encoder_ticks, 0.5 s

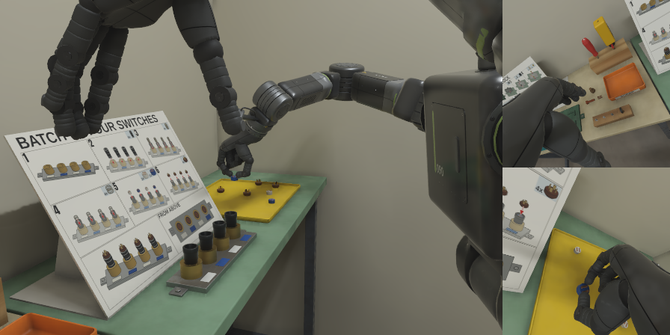R joints 117 59 -111 118 60 -83 93, 501 -298 92, 1 0 -100, 86 -51 1, 5, tips 18 32 107, 19 60 108, 6 45 62, -10 43 56, -22 42 51. L joints 108 71 -56 107 85 -102 33, 439 369 311, 0 0 -100, -100 0 0, 96, tips 15 12 123, 21 -106 124, 4 -106 125, -13 -107 122, -28 -104 102. Torso joints 213. Base. Camera 324 672 343, 13 -97 -22, -99 -13 -2
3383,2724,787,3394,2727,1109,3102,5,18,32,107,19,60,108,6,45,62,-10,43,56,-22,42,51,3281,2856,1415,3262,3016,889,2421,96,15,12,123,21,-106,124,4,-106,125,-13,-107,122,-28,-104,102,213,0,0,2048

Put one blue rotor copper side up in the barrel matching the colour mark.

3339,2431,840,3346,2846,902,3486,0,18,37,104,19,55,106,6,45,63,-10,43,56,-22,42,51,3281,2857,1415,3262,3016,889,2421,96,15,12,123,21,-106,124,4,-106,125,-13,-107,122,-28,-104,102,213,0,0,2048
